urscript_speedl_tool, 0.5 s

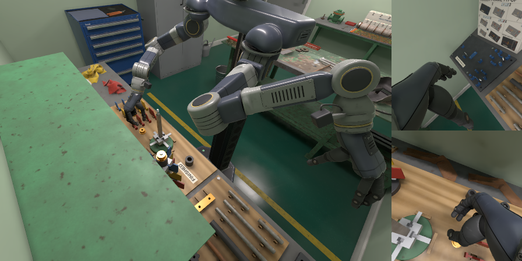R -233 647 642, 31 93 -18, -77 13 -63, 25, tips 15 26 125, 23 67 126, 7 66 126, -10 40 66, -22 39 60. L 352 369 199, 0 100 0, -52 0 86, 96, tips 15 12 123, 21 -106 124, 4 -106 125, -13 -107 122, -28 -104 102. Base. Camera 791, 5 74 68, 100 -7 0

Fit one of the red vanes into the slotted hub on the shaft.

speedl(in_tool([-0.194, 0.027, -0.010, -0.05, 0.15, -0.14]), a=5) # right
rq_move(195) # right
set_thumb([0.000, 0.005, 0.001]) # right
set_index([0.000, 0.000, 0.000]) # right
set_middle([0.000, 0.000, 0.000]) # right
set_ring([0.000, 0.000, 0.000]) # right
set_little([0.000, 0.000, 0.000]) # right
speedl(in_tool([0.000, 0.001, 0.000, 0.00, 0.00, 0.00]), a=5) # left
rq_move(0) # left
set_thumb([0.000, 0.000, 0.000]) # left
set_index([0.000, 0.000, 0.000]) # left
set_middle([0.000, 0.000, 0.000]) # left
set_ring([0.000, 0.000, 0.000]) # left
set_little([0.000, 0.000, 0.000]) # left
set_base([0.000, 0.000, 0.000])
